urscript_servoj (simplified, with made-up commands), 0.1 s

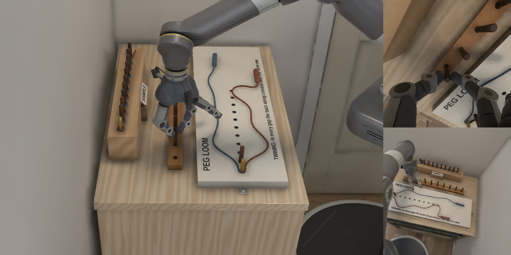R joints -46 44 5 73 -25 74 134, 496 503 880, 0 0 -100, -23 -97 0, 11, tips 0 -18 175, 30 124 157, 0 16 178, -30 125 157. Torso joints 668. Base. Camera -327 1425 1862, 50 -60 -62, -76 -65 2
servoj([-0.8010, 0.7758, 0.0921, 1.2761, -0.4336, 1.2906, 2.3393])
rq_move(237)
set_thumb([0.000, -0.018, 0.175])
set_index([0.030, 0.124, 0.157])
set_middle([0.000, 0.016, 0.178])
set_ring([-0.030, 0.125, 0.157])
set_torso([0.668])
set_base([0.000, 0.000, 0.0000])

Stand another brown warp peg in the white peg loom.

servoj([-0.8011, 0.7754, 0.0921, 1.2755, -0.4339, 1.2916, 2.3392])
rq_move(255)
set_thumb([0.000, -0.015, 0.175])
set_middle([0.000, 0.014, 0.178])
set_ring([-0.030, 0.124, 0.157])
set_base([0.000, 0.000, 0.0001])
